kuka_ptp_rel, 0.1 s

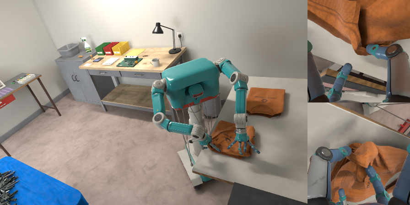R joints 68 30 -54 66 93 -89 -72, 514 -101 860, -24 35 -91, -38 82 42, 37, tips 0 -25 124, 96 0 108, 0 25 123, -93 0 111. L joints 102 16 -130 49 -47 32 168, 670 64 859, 41 -19 -89, -53 74 -40, 38, tips 0 25 123, 96 0 108, 0 -26 123, -94 0 111. Torso joints 414. Base. Camera 1563 -469 2000, -84 7 -54, 23 94 -23

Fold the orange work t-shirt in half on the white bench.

R: PTP_REL {A1 0.41, A2 0.24, A3 0.27, A4 -0.39, A5 0.27, A6 -0.54, A7 -0.33}
R: GRIP(37.4)
R: SET_ring({ring_x -0.9, ring_y 0.0, ring_z -0.8})
L: PTP_REL {A1 0.48, A2 -0.04, A3 -0.25, A4 0.37, A5 -0.17, A6 -0.95, A7 0.61}
L: GRIP(37.8)
